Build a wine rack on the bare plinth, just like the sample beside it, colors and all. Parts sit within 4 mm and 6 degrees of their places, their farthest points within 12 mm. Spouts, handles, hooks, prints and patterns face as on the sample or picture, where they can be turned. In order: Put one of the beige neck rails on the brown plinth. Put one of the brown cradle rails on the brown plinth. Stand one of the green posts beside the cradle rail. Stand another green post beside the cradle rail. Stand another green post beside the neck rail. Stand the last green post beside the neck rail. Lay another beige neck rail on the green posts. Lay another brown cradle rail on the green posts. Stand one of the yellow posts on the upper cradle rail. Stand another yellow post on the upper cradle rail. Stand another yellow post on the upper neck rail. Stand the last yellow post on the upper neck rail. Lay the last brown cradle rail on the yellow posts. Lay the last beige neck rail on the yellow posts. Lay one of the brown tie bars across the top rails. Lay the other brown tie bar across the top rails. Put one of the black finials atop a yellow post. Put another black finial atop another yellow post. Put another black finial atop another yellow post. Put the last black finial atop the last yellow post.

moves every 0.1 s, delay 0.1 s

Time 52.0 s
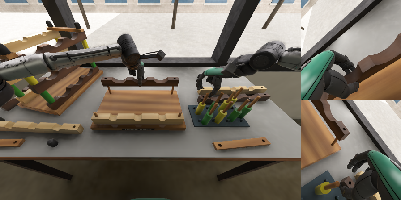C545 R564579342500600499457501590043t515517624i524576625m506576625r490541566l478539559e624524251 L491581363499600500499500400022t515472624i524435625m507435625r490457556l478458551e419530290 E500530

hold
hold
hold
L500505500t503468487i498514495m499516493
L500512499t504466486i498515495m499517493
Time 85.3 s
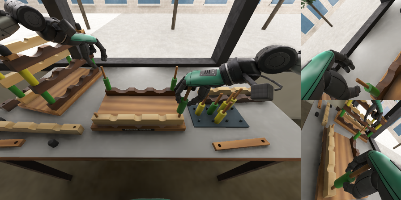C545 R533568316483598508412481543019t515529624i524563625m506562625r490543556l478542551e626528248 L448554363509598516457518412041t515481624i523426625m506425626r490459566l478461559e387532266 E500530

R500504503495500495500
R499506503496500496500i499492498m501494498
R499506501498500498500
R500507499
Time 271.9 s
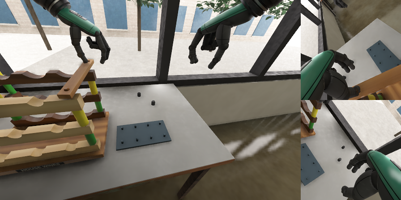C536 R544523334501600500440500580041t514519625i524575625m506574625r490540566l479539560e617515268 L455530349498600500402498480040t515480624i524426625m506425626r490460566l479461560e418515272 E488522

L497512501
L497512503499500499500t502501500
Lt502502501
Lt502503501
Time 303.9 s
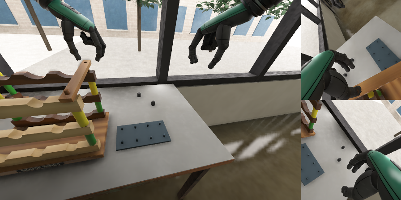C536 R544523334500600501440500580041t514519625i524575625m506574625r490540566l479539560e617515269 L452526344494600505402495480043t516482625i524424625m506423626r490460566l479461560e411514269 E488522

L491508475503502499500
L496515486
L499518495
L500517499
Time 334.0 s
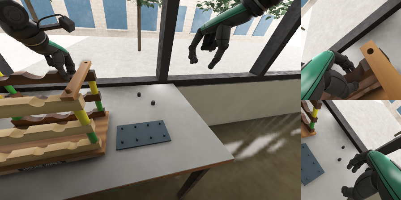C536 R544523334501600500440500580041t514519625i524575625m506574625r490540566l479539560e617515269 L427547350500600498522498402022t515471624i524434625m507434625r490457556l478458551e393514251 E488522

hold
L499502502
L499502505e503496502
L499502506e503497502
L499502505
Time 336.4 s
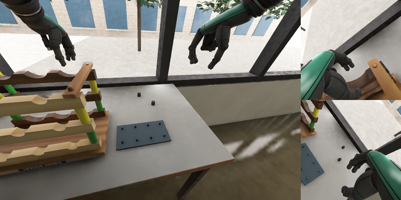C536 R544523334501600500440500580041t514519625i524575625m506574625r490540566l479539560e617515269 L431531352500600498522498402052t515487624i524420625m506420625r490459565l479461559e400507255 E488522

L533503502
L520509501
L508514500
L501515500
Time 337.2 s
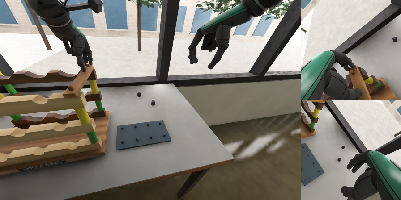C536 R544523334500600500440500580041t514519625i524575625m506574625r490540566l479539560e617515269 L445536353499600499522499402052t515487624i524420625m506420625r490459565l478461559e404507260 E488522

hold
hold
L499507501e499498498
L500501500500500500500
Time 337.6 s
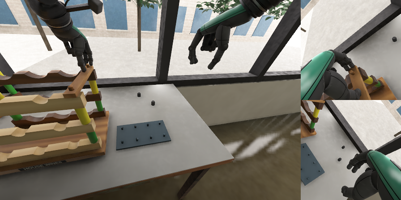C536 R544524334500600500440500580041t514519625i524575625m506574625r490540566l479539560e617515269 L445536353499600499522499402052t514487624i524420625m506420625r490459565l478461559e404507260 E488522

L500496500
L500491498500500500500t501499500
L502486489
L505485477
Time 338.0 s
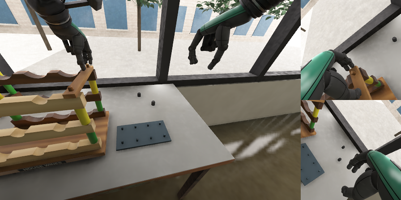C536 R544524334501600500440500580041t514519625i524575625m506574625r490540566l479539560e617515268 L445534352499600498522498402052t515486624i524420625m506420625r490459565l478461559e404506259 E488522

L507490466
L508496460e484496479
L508500460e484497478
L508503463500500500500e487499482
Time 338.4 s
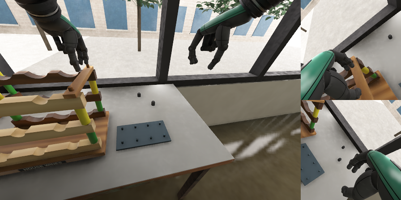C536 R544524334501600500440500580041t514519625i524575625m506574625r490540566l479539560e617515269 L448531339499600499522500402052t515486624i524420625m506420625r490459565l478461559e400505253 E488522

L506509474e490501487
L503514486e493504493
L501516495
L500516500
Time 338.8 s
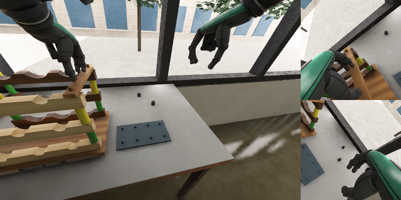C536 R544523334500600500440500580041t514519625i524575625m506574625r490540566l479539560e617515269 L450535329499600500522500402052t515486624i524420625m506420625r490459565l478461559e395505247 E488522

L499513502500500501500
L499516502
L499516502
hold
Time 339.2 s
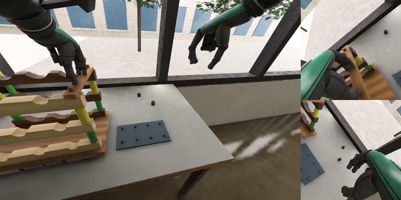C536 R544523334500600501440500580041t514519625i524575625m506574625r490540566l479539560e617515270 L449536330499600500522500402052t515487624i524420625m506420625r490459565l478461559e394506248 E488522

hold
hold
L499508501t500496500i500502500m500502500
L500502500499500500500t501494500
L500501500t501482498i499509499m500508498r500500498l501500498
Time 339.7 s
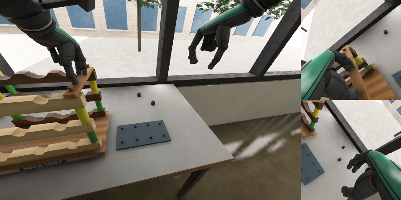C536 R544523334500600501440500580041t514519625i524575625m506574625r490540566l479539560e617515269 L450536330499600500522500402052t515487624i524420625m506421625r490459565l478461559e394506248 E488522

L500500500500500500500t502472494i499514498m500513497r500500497
L499494499t502475494i499515498m500513497l501500497
L496487499t499512502i501496501m500495502r500500502l500500502
L486481499500497500500r500500502l500500502
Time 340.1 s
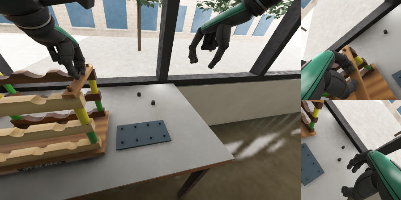C536 R544523334501600500440500580041t514519625i524575625m506574625r490540566l479539560e617515269 L450534329499600499522500403011t517460619i523434623m506434622r490459563l479461557e394505247 E488522

L486487499r500500502
Lr500500501l500500501
L498500500
L500500500
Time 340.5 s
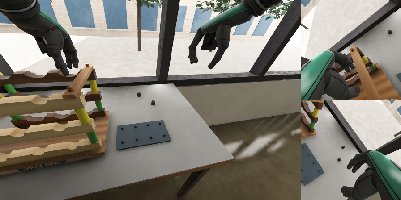C536 R544523334501600500440500580041t514519625i524575625m506574625r490540566l479539560e617515269 L446530329499600499525499403044t515482624i524424625m506424625r490459566l479461560e394505246 E488522

L499499500
L493497499500499500500
L483495499500498500500
L468491499500496500500
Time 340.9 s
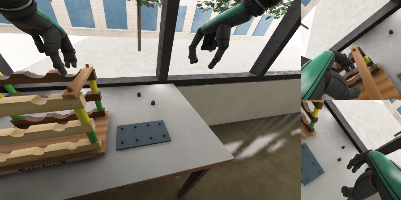C536 R544523334500600500440500580041t514519625i524575625m506574625r490540566l479539560e617515269 L444529329499600499526499403044t515483624i524424625m506424625r490459566l479461560e393505245 E488522

L456488498500495500500
L450486498500494500500e489505483
L454488498500494500500e491503484
L466491499500495500500
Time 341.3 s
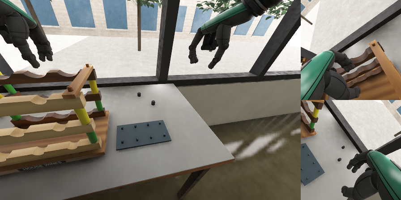C536 R544523334501600500440500580041t514519625i524575625m506574625r490540566l479539560e617515269 L424524328500600499533499406044t515483624i524424625m506424625r490459566l479461560e389507239 E488522

L479494499
hold
L498499500
hold
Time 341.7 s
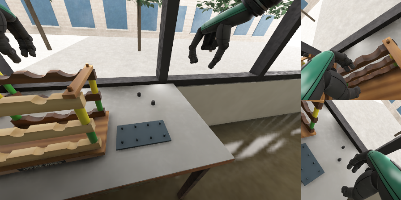C536 R544523334501600500440500580041t514519625i524575625m506574625r490540566l479539560e617515269 L419523328500600499535499406044t515483624i524424625m506424625r490459566l479461560e388508237 E488522

hold
B500502502
B502511511
B504525526
B505541542
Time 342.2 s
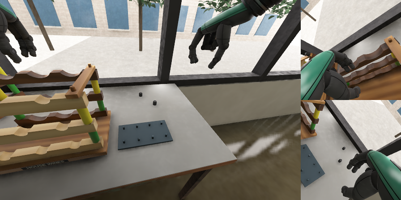C536 R544523334500600500440500580041t514519625i524575625m506574625r490540566l479539560e617515268 L419522328499600499535500406044t515483624i524424625m506424625r490459566l479461560e387508238 E488522

B506552554
B506559560
R497498498 B506559560
B505554555
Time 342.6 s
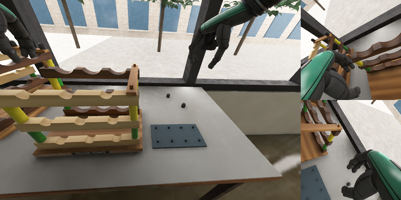C536 R544523334501600500440500580041t514519625i524575625m506574625r490540566l479539560e622515266 L419523328500600499536499407044t515483624i524424625m506424625r490459566l479461560e392508240 E488522

L503498498 B505543545
B504528531
B502512514
hold
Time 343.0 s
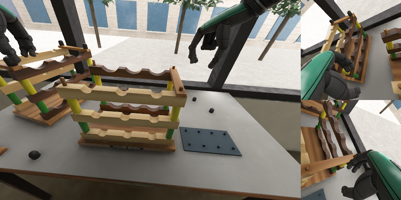C536 R544523334502600500440501580041t514519625i524575625m506574625r490540566l479539560e619515269 L419523328500600499535499407044t515483624i524424625m506424625r490459566l479461560e389508237 E488522

hold
hold
hold
hold
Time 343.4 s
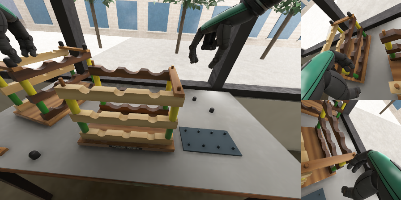C536 R544523334500600500440500580041t514519625i524575625m506574625r490540566l479539560e616515269 L419522328499600499535500406044t515483624i524424625m506424625r490459566l479461560e387508237 E488522

hold
hold
hold
hold
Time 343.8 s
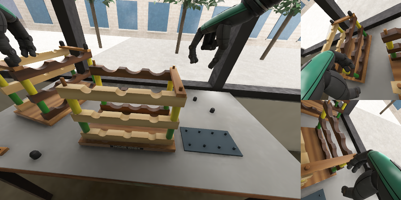C536 R544523334501600500440500580041t514519625i524575625m506574625r490540566l479539560e617515269 L419523328499600499535499406044t515483624i524424625m506424625r490459566l479461560e387508237 E488522

hold
E507500
E528501
E560503
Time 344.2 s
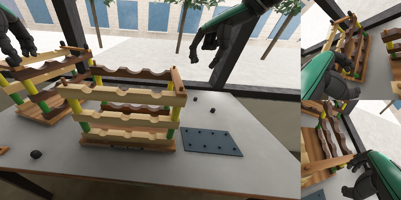C536 R545523333501600500441500580041t514519625i524575625m506574625r490540566l479539560e618515267 L420523329499600499534499406044t515483624i524424625m506424625r490459566l479461560e388508238 E489522

E596504
E625506
E644506
E650507
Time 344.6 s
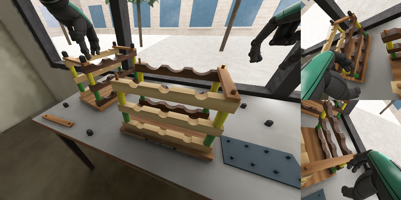C537 R580523311501600500474500596041t514519625i524575625m506574625r490540566l479539560e624515223 L462523352499600499498499400044t515483624i524424625m506424625r490459566l479461560e399508279 E510523

E641506
E619505
E586504
hold
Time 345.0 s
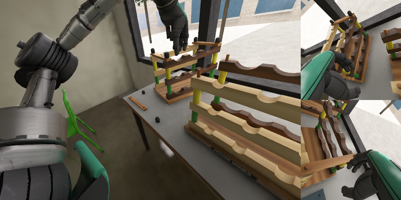C534 R612524258501600500529500596041t514519625i524575625m506574625r490540566l479539560e603516160 L533524355499600500446499416044t515483624i524424625m506424625r490459566l479461560e441509326 E543524

hold
hold
hold
hold
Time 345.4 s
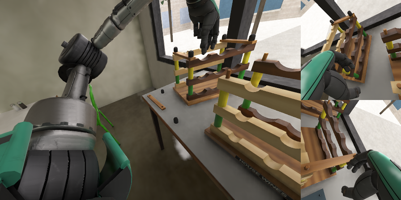C533 R615525244501600500540500592041t514519625i524575625m506574625r490540566l479539560e594516148 L548524350499600500436499423044t515483624i524424625m506424625r490459566l479461560e454509333 E550524

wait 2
L496504503
L491511508500501500500
L483522517500503500500
L477531524500504500500
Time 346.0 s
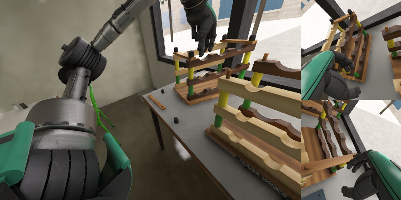C533 R615525244501600500540500592041t514519625i524575625m506574625r490540566l479539560e594516148 L546527353499600500435499424044t515483624i524424625m506424625r490459566l479461560e452511333 E550524

L470539530500506500500
L466544534500507500500
L464547536500507500500
L464547536500508500500
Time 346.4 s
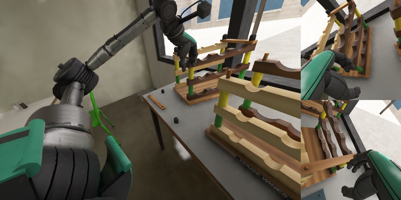C533 R615525244501600500540500592041t514519625i524575625m506574625r490540566l479539560e594516148 L534544365499600500429499430044t515483624i524424625m506424625r490459566l479461560e439522334 E550524

L465547536500508500500
L464547536500508499500
L464547536500508499500
L464546536500508500500
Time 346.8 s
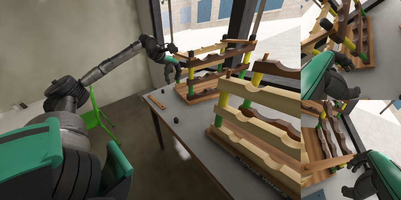C533 R615525244501600500540500592041t514519625i524575625m506574625r490540566l479539560e594516148 L519563380499600500421499438044t515483624i524424625m506424625r490459566l479461560e427533331 E550524

L465546536500508500500
L465547536500508500500
L465548536501507500500
L465547536501506500500
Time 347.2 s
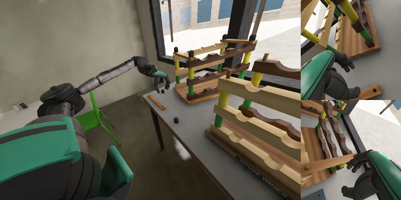C533 R615525244501600500540500592041t514519625i524575625m506574625r490540566l479539560e594516148 L505582395499600499415499448044t515483624i524424625m506424625r490459566l479461560e422537328 E550524

L468544532501505500500
L474538526500504500500
L483529517500503500500
L490519509501502500500e506499505
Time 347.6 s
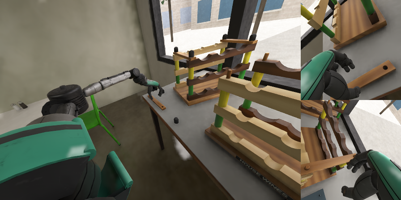C533 R615525244501600500540500592041t514519625i524575625m506574625r490540566l479539560e594516148 L493600407499600499411499454044t515483624i524424625m506424625r490459566l479461560e424539329 E550524

L497509503501502500500
hold
hold
L500500500
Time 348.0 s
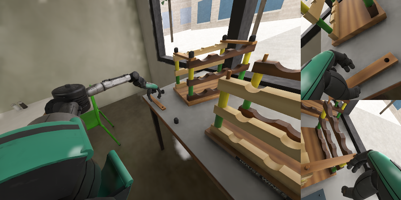C533 R615525244501600500540500592041t514519625i524575625m506574625r490540566l479539560e594516148 L492604409499600500410499456044t515483624i524424625m506424625r490459566l479461560e426539331 E550524

L500501500t500497500i500503500m500503500
L500505500t500496500i500502500m500501500
L500511499t501488499i499505500m500505499r500500498l500500498
L500514499501500500500t500499500i500501500m500501500r500501500l501500500
L501514500t501493499i499505499m500505499r500500499l500500499
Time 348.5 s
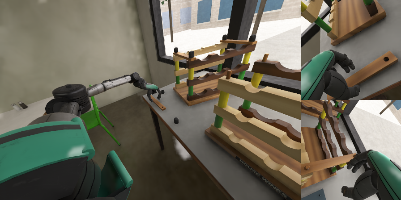C533 R615525244501600500540500592041t514519625i524575625m506574625r490540566l479539560e594516148 L492607409499600500410499456033t515475624i523428625m506427625r490459565l479461559e427540331 E550524

L501509500t500504501i500499500m500500501r500500501l500500501
L500503500t500504501
hold
Lt500505501m500499500
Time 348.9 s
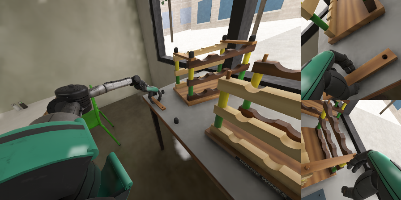C533 R615525244501600500540500592041t514519625i524575625m506574625r490540566l479539560e594516149 L492609409499600501410500456033t515476624i523428625m506428625r490460565l479461559e427540331 E550524

Lt500500501i500502500m500503500
L499501500t500497500i500504500m500505500
L499500500t500496500i500504500m500505500
Lt500496500i500504500m500505500
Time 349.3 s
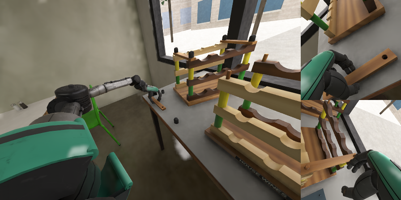C533 R615525244501600500540500592041t514519625i524575625m506574625r490540566l479539560e594516148 L492609409499600500410499456029t515475624i523430625m506432625r490460566l479461560e427540331 E550524

Li500504500m500505500
L500500500t500501500i500504500m500500499
L500499500i500505500m500499499
L500495500t500496499i500501500m500503499
